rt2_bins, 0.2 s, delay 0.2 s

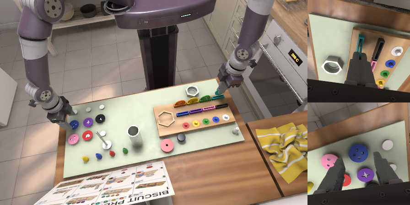R 389 -506 67, 0 1 -100, -99 13 0, 58. L 409 171 102, 1 -15 -99, 100 -1 1, 2. Base. Camera 824 -169 776, -53 5 -85, 19 98 -6

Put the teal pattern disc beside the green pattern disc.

0 128 128 126 128 128 128 98 128 128 126 128 128 128 255 128 128 128
